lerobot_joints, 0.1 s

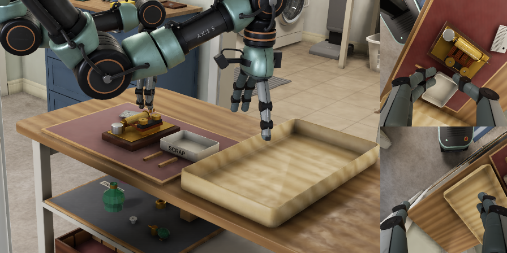R joints 30 -10 87 -10 -117 -89, 564 -184 257, 0 1 -100, 0 100 1, 126, tips 0 -75 146, 12 74 147, -12 74 147. L joints 5 10 98 10 -103 -114, 456 278 136, -1 0 -100, 43 90 0, 31, tips 0 26 145, 12 -22 146, -12 -22 146. Torso joints 889. Base. Camera 124 -1253 693, 26 89 -37, 96 -27 4
{"right_j1.pos": 30.1, "right_j2.pos": -10.0, "right_j3.pos": 86.9, "right_j4.pos": -9.9, "right_j5.pos": -116.5, "right_j6.pos": -89.2, "right_grip.pos": 100, "right_thumb_x.pos": 0.0, "right_thumb_y.pos": -74.9, "right_thumb_z.pos": 145.6, "right_index_x.pos": 11.5, "right_index_y.pos": 73.7, "right_index_z.pos": 146.7, "right_middle_x.pos": -11.5, "right_middle_y.pos": 73.7, "right_middle_z.pos": 146.7, "left_j1.pos": 5.4, "left_j2.pos": 9.5, "left_j3.pos": 98.2, "left_j4.pos": 10.0, "left_j5.pos": -103.1, "left_j6.pos": -114.1, "left_grip.pos": 24, "left_thumb_x.pos": 0.0, "left_thumb_y.pos": 25.8, "left_thumb_z.pos": 145.1, "left_index_x.pos": 11.5, "left_index_y.pos": -22.0, "left_index_z.pos": 146.1, "left_middle_x.pos": -11.5, "left_middle_y.pos": -22.0, "left_middle_z.pos": 146.1, "t1.pos": 889.5, "forward.pos": 0.0, "left.pos": 0.0, "turn_left.pos": 0.0}

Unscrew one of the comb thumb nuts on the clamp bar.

{"right_j1.pos": 30.1, "right_j2.pos": -10.0, "right_j3.pos": 86.9, "right_j4.pos": -9.9, "right_j5.pos": -116.5, "right_j6.pos": -89.2, "right_grip.pos": 100, "right_thumb_x.pos": 0.0, "right_thumb_y.pos": -74.9, "right_thumb_z.pos": 145.6, "right_index_x.pos": 11.5, "right_index_y.pos": 73.6, "right_index_z.pos": 146.7, "right_middle_x.pos": -11.5, "right_middle_y.pos": 73.6, "right_middle_z.pos": 146.7, "left_j1.pos": 4.8, "left_j2.pos": 11.2, "left_j3.pos": 97.8, "left_j4.pos": 11.5, "left_j5.pos": -102.1, "left_j6.pos": -139.5, "left_grip.pos": 18, "left_thumb_x.pos": 0.0, "left_thumb_y.pos": 25.8, "left_thumb_z.pos": 146.1, "left_index_x.pos": 11.5, "left_index_y.pos": -24.0, "left_index_z.pos": 146.1, "left_middle_x.pos": -11.5, "left_middle_y.pos": -24.0, "left_middle_z.pos": 146.1, "t1.pos": 889.5, "forward.pos": -0.1, "left.pos": -0.1, "turn_left.pos": 0.0}
